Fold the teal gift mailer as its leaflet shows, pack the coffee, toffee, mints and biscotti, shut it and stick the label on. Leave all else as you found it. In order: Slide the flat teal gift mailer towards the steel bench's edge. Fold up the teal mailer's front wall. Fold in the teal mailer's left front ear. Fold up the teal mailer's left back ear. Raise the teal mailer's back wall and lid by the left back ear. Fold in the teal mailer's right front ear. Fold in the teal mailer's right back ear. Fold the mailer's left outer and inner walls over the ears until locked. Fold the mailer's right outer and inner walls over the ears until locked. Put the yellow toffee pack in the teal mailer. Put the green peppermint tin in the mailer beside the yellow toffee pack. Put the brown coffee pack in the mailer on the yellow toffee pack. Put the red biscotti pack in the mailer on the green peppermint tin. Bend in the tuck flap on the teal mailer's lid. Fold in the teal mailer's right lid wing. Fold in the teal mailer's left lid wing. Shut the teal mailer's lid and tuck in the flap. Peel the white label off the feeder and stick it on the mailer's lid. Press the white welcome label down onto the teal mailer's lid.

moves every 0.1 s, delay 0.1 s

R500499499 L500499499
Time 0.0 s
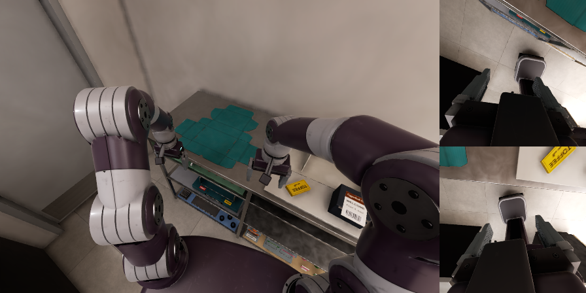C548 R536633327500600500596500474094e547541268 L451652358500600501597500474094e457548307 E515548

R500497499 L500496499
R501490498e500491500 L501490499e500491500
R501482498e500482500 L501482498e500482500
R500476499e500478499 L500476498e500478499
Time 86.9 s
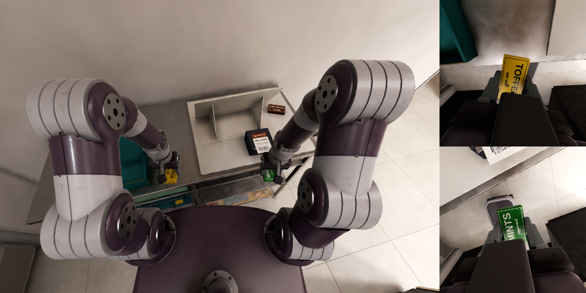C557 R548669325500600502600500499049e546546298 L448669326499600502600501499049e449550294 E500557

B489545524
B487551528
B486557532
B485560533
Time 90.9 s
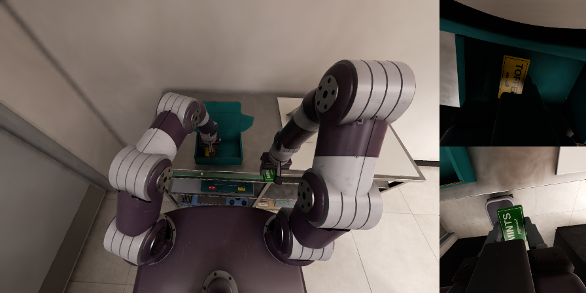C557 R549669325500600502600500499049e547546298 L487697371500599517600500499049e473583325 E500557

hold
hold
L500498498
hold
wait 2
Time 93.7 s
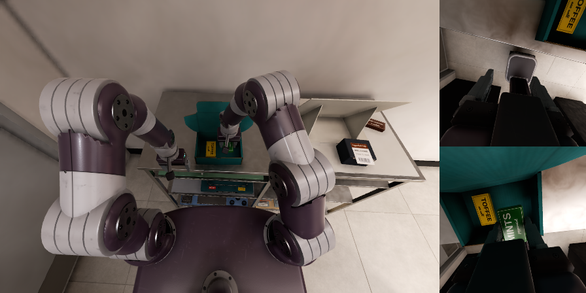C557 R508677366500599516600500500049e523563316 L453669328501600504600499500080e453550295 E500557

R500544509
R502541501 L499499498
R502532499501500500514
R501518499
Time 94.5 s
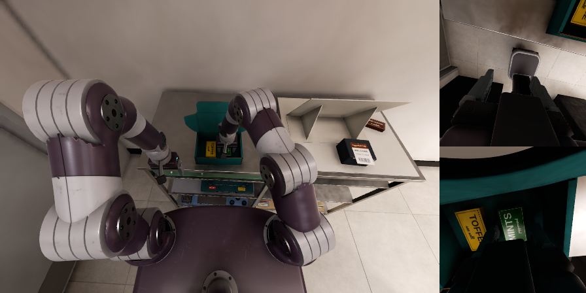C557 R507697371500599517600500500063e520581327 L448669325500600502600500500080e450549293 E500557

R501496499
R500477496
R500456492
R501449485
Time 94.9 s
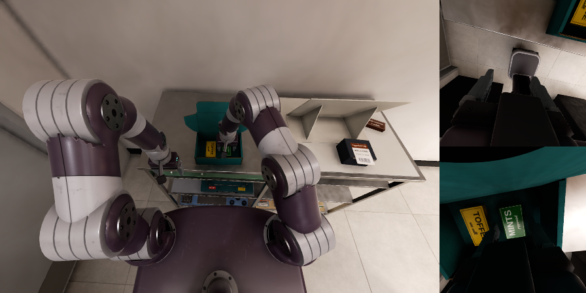C557 R507691369500599517600500500063e520578325 L448669325500600502600500500080e450549292 E500557

R503453478
R507465466
R512478456499500500504
R523487455497500500500
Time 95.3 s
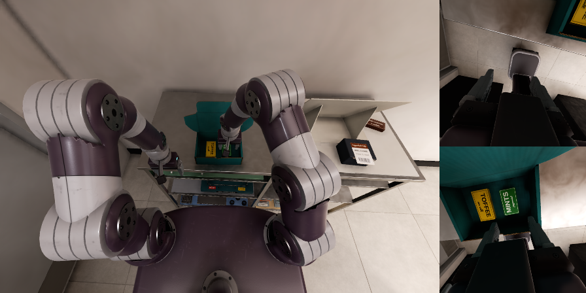C557 R509673358500598518600500500066e524561314 L448669325500600502600500500080e450549293 E500557

R534493460496500500504
R542496464495500500500
R546497467494500499504
R546497469494500499500
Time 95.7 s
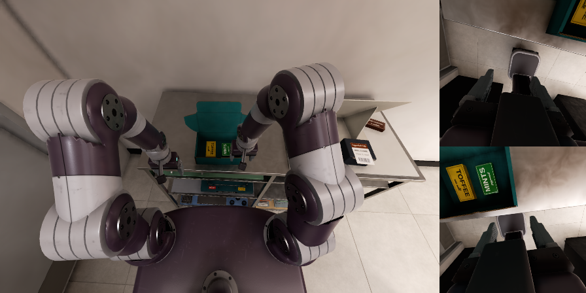C557 R524670342500599513600500500076e532552305 L448669325500600502600500500080e450550293 E500557

R546497468494500500504
R545497468494500500500
R542497470494500499500
R527498480
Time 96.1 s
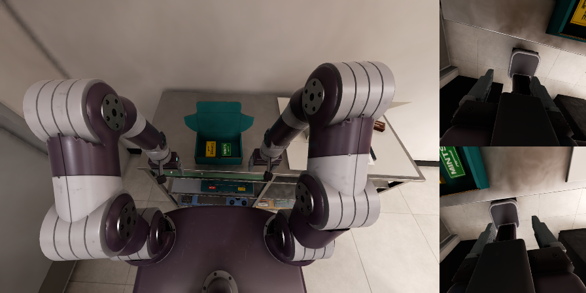C557 R543669328499600505600501500079e543548300 L448669325500600502600500500080e449550293 E500557

L500500499
R501500498499500499500
hold
hold
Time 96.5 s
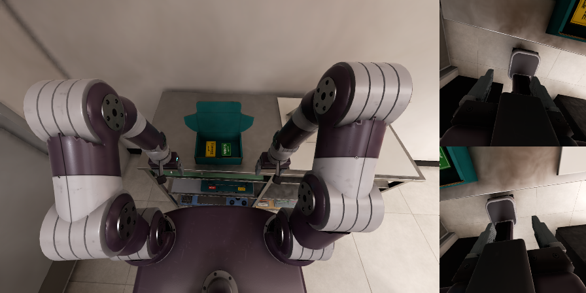C557 R548669325500600502600500500079e547547299 L448669325500600502600500500080e449550293 E500557

hold
R501499499
R502499499
hold
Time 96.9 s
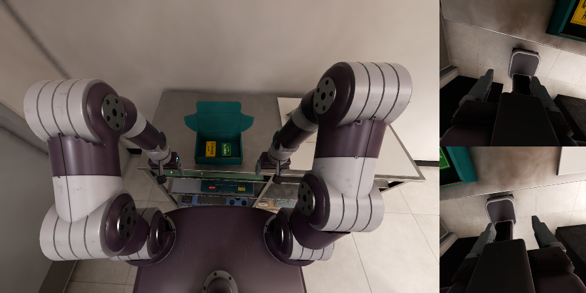C557 R548669325500600502600500500079e547547299 L448669325500600502600500500080e449550293 E500557

hold
L500499499
hold
B500499500
B499497501
B497493503
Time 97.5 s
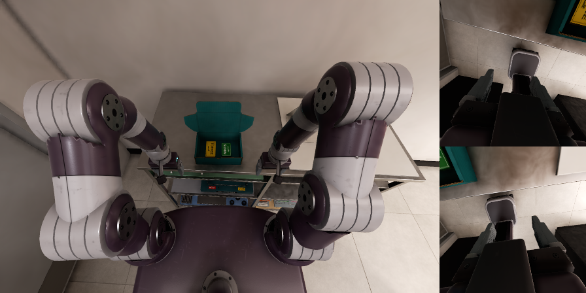C557 R548669325500600502600500500079e547547299 L448669325500600502600500500080e450550293 E500557

B496490504
L502499498500500500500 B495487505
B493483506
B492479508
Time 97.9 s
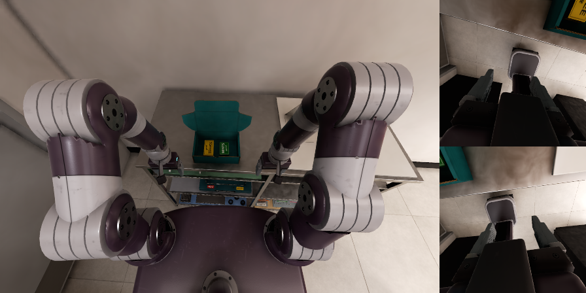C557 R549669325500600502600500500079e547547299 L448669325500600502600500500080e449550294 E500557

R501500499 B491476509
B490473510
B488470511
B487467513
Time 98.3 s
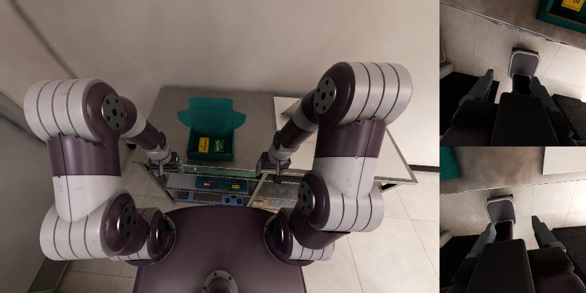C557 R549669325500600502600500500079e546547299 L448669325500600502600500500080e448550294 E500557

B486464514
B485461514
B484458515
B484456517
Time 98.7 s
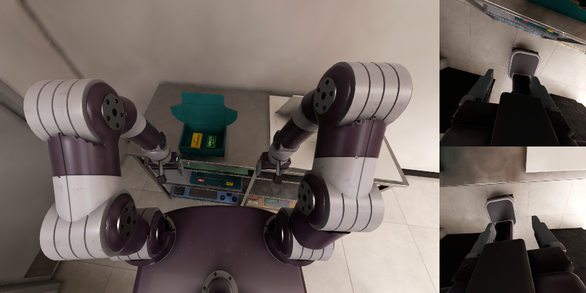C557 R548669325500600502600500500079e545547300 L448669325500600502600500500080e448550295 E500557

B482452518
B481449519
B481448519
B480445521
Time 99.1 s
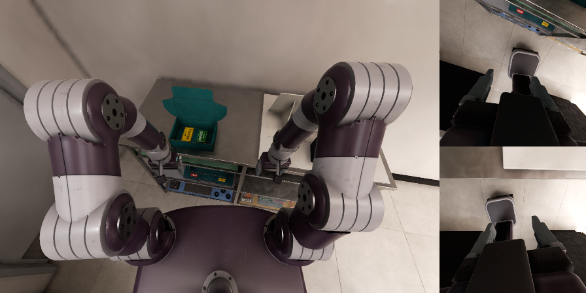C557 R548669325500600502600500500079e545547300 L448669325500600502600500500080e447550295 E500557

B479444521
B478442522
B477439523
B477437524
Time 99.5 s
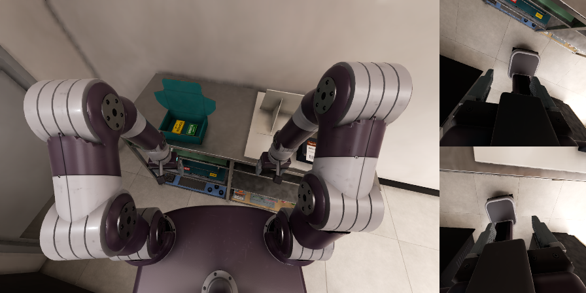C557 R549669325500600502600500500079e545547300 L448669325500600502600500500080e447550295 E500557

B476435524
B476435524
B475434525
B475433525
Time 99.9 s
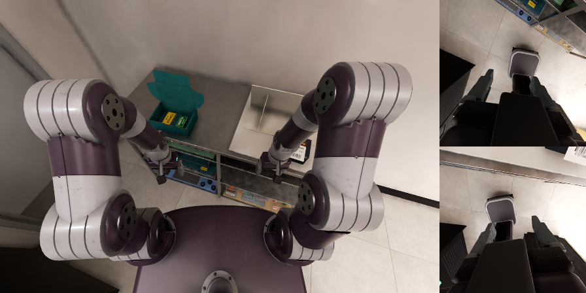C557 R548669325500600502600500500079e544547300 L448669325500600502600500500080e446550296 E500557

B475432525
B475430526
B474430526
B474429526
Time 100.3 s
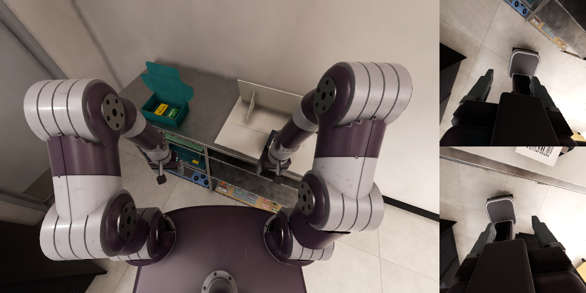C557 R549669325500600502600500500079e544547300 L448669325500600502600500500080e446550296 E500557

B474429526
B475430526
B474430527
B475431527
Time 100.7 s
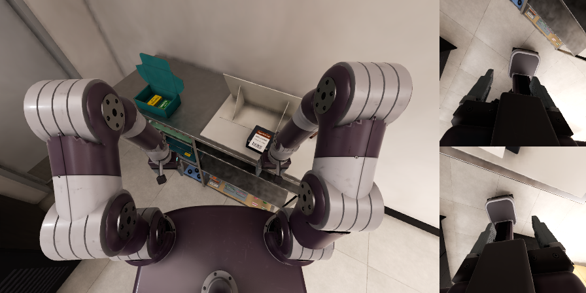C557 R548669325500600502600500500079e544547300 L448669325500600502600500500080e446550296 E500557

B475431526
B475431525
B475433525
B475434525
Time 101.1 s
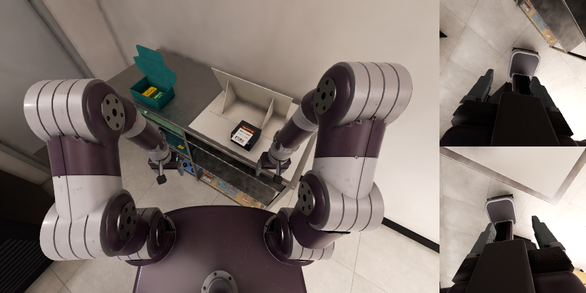C557 R548669325500600502600500500079e544547300 L448669325500600502600500500080e446550296 E500557

B476435524
B477436524
B477437524
B477439523
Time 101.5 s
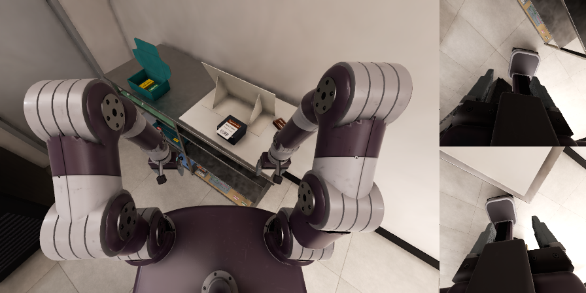C557 R548669325500600502600500500079e544547300 L448669325500600502600500500080e446550296 E500557

B478441522
B479443521
B479445520
B480448520
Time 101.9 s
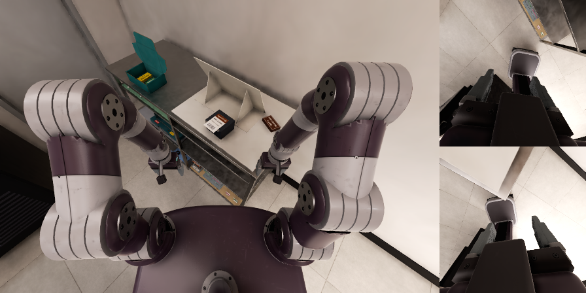C557 R548669325500600502600500500079e544547300 L448669325500600502600500500080e446550295 E500557

B481449519
B482452518
B483455517
B484457516
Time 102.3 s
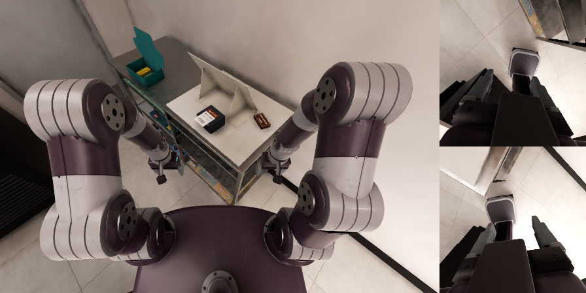C557 R548669325500600502600500500079e544547300 L448669325500600502600500500080e447550295 E500557

B485461515
B486464514
B488466512
B488469511
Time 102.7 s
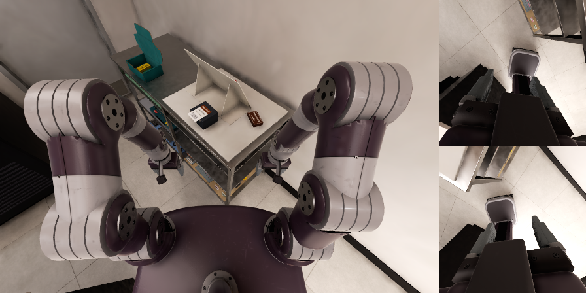C557 R548669325500600502600500500079e545547300 L448669325500600502600500500080e447550295 E500557

B489473511
B491476509
B492478508
B493482507
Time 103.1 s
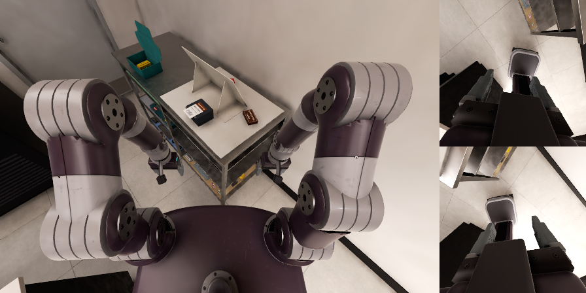C557 R548669325500600502600500500079e546547300 L448669325500600502600500500080e448550294 E500557

B494486506
B496489504
B497492502
B498496501
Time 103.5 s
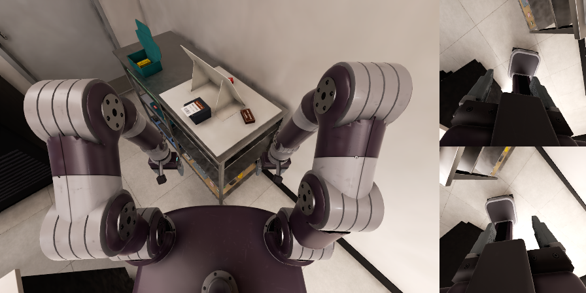C557 R548669325500600502600500500079e546547299 L448669325500600502600500500080e449550294 E500557

B500498502
B503494506
B506487511
B510479518
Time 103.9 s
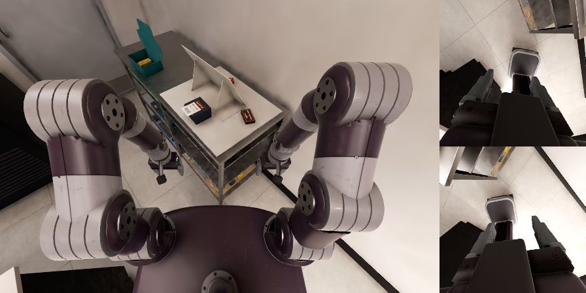C557 R549669325500600502600500500079e548547299 L449669326500600502600500500080e450550294 E500557

B513472524
B516465530
B519459534
B522454539
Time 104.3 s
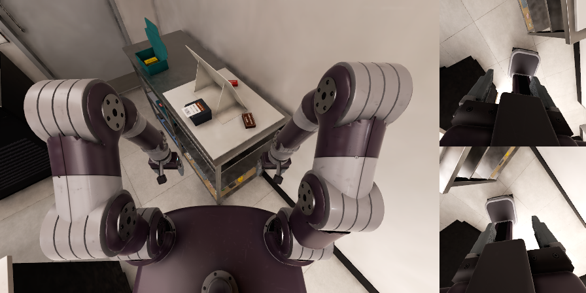C557 R549669325500600502600500500079e546547298 L449669325500600502600500500080e448550293 E500557

B524450543
B527446547
B528443550
B529440552
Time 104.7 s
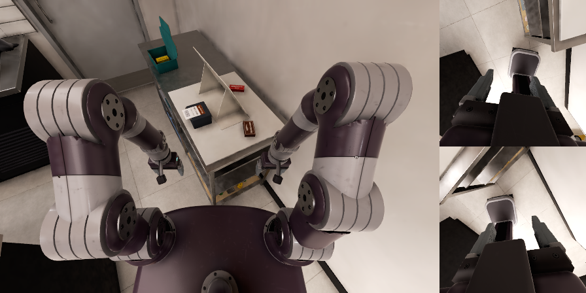C557 R548669325500600502600500500079e545547297 L448669326500600502600500500080e447550293 E500557

B530438554
B531437554
B531438553
B530439553
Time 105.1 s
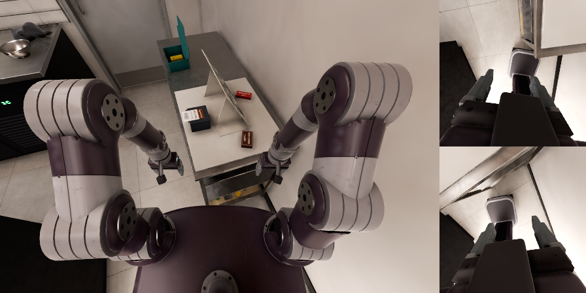C557 R548669325500600502600500500079e544547297 L448669325500600502600500500080e446550293 E500557

B529441552
B527445548
B526447545
B524451542
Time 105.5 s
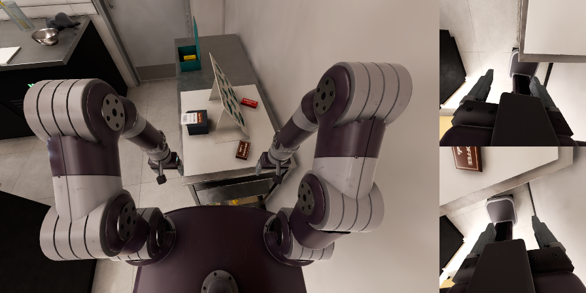C557 R548669325500600502600500500079e544547297 L448669325500600502600500500080e447550293 E500557

B521457538
B518462532
B515468527
B511476521
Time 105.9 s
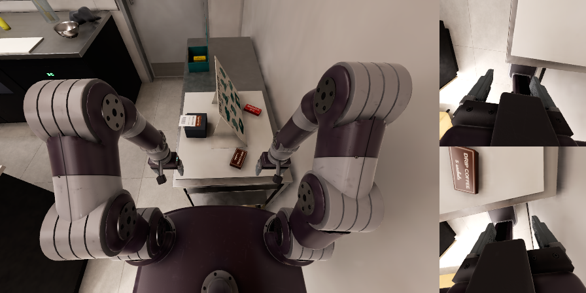C557 R548669325500600502600500500079e545547297 L448669325500600502600500500080e447550293 E500557

B508482516
B504490509
hold
hold
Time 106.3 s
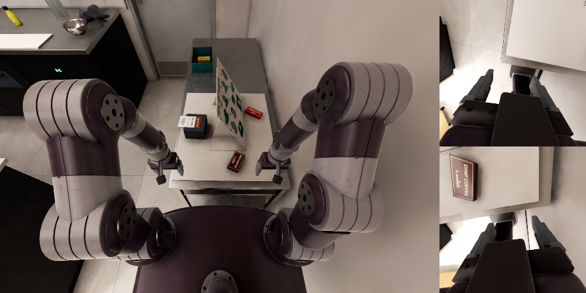C557 R548669325500600502600500500079e546547298 L448669325500600502600500500080e448550293 E500557

hold
hold
L501499500
hold
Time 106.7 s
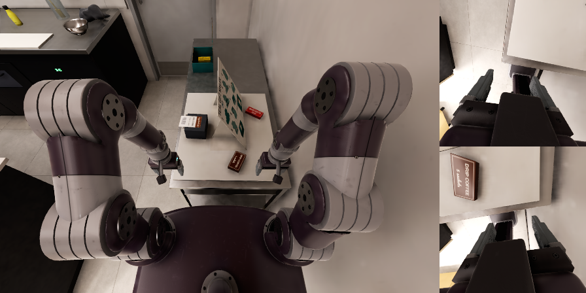C557 R548669325500600502600500500079e547547299 L448669325500600502600500500080e450550294 E500557

hold
hold
R500500521504497501503 L514500504502503500500
R500501544508495502500 L529501509503506499503
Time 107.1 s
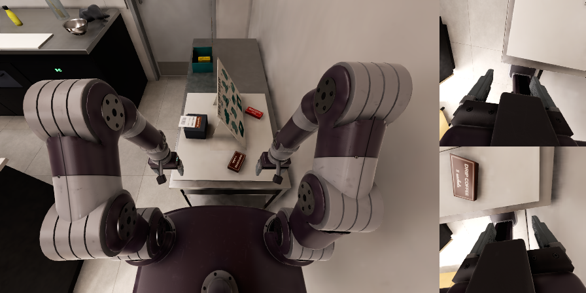C557 R548669327500600503600500501079e547547299 L449669326500600502600500499080e449550293 E500557

R501502552509494502500 L535501511503506499500
R501502553510494502500 L536501511504506499500
R500502552510494502500 L535501511504507498500
R500501551510494502504 L534501510504507498500
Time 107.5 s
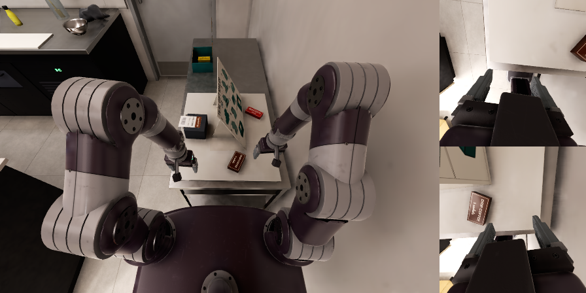C557 R548670349496599516600502510082e548552306 L464670330501600507599500489083e456551294 E500557

R499500551510494502500 L534501509504507498500
R499500551510494502500 L535501510504507498503
R500500552510494502500 L535501510504506499500
R500500553511494502503 L535501510504506499500
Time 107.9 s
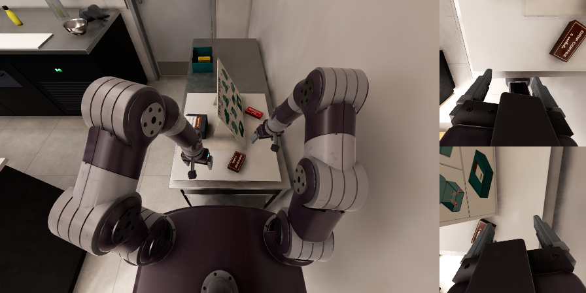C557 R549671372491596528598503519086e550559314 L479671335504599513598499479086e463552297 E500557

R499500551511494502500 L535501510504507498500
R499499551510494502500 L535501510504507498503
R499500552510494503500 L534501510504507498500
R499500552511494503503 L534501510504507498500
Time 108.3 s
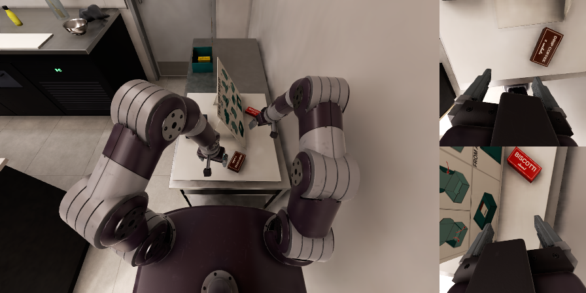C557 R549672395485590540596503529089e551569322 L494671340507598518595499470089e471555298 E500557

R499499551511494502500 L535501510504507499500
R499499552511494502500 L535501510504507499503
R499499551510494502500 L534501510504506498500
R499499547510494502500 L532501509504506498500
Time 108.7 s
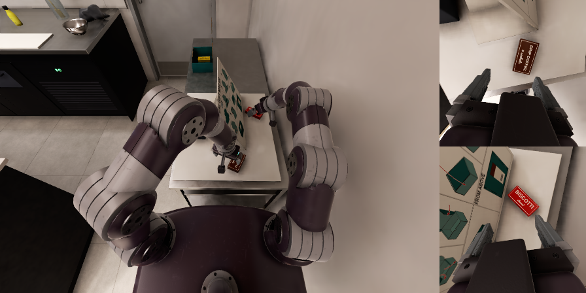C557 R548673418478583551593502538092e554582331 L510672345510597523592500460092e478559299 E500557

R499499529 L519500505
R499498509 L506499501
R498496500502500500500
hold
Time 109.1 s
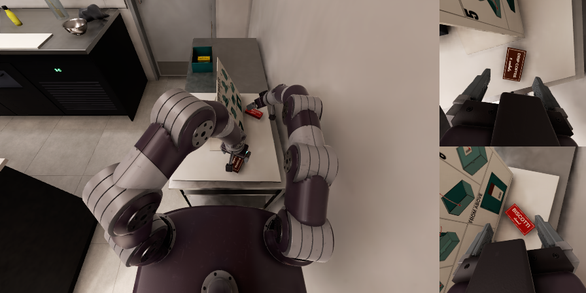C557 R548673428474579555591500542092e555593335 L517672347512596525590500456092e482562300 E500557

hold
hold
hold
R498499500 L498500499
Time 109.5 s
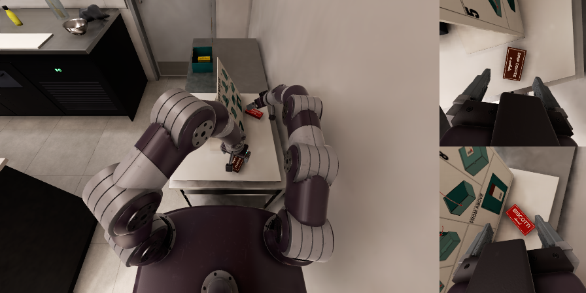C557 R548672428474579556591500542092e555593335 L517672347512596525590500456092e482562300 E500557

hold
R498498499
L499499499
R499499499
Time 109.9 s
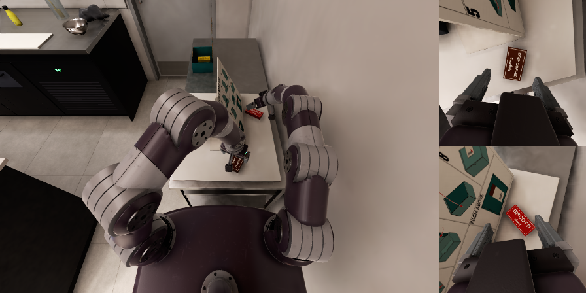C557 R548672428474579556591500542092e555593336 L517672347512596525590500456092e482562300 E500557

hold
R500507505 L502508502500500500497
R502521515500499500500 L506524507
R503534519 L508535510500500500497
R503539516500499500500 L508539509
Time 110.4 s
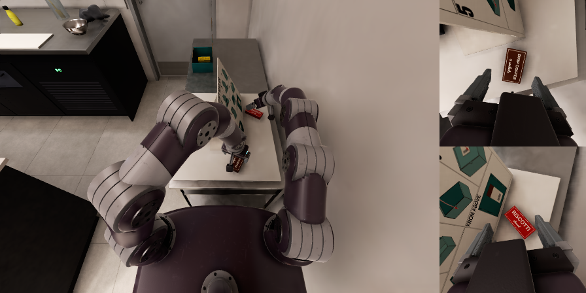C557 R549676432474579556591500542092e556600339 L518677349512596525590500456089e485566304 E500557

R502534509 L505535505501500499497
R500526502 L501528501
R499515498 L500516499501500499497
L499507499
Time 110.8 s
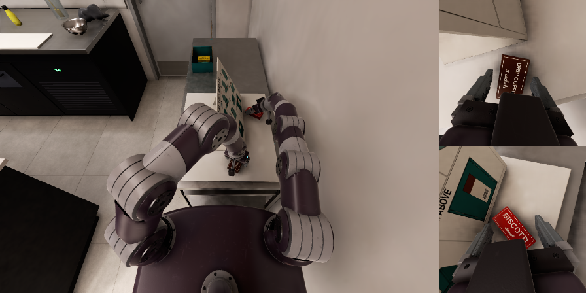C557 R549692436473579555590500543092e556620340 L520693351512596525590500456083e489578308 E500557

R499500498 L499501499500500500500
L499499499
R499499499500500500497 L499499499500500500497
L499499499
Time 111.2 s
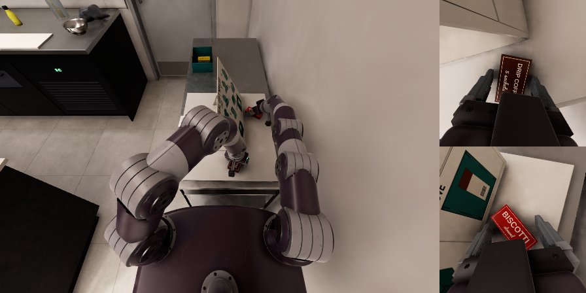C557 R550694436473579555590500543092e556622340 L521695352512596525590500456080e490580309 E500557

R499498498501500500497 L499499499500500500497
R499498498501500500497
R499499498500500500497 L499499498500500500497
R499498498500500500497
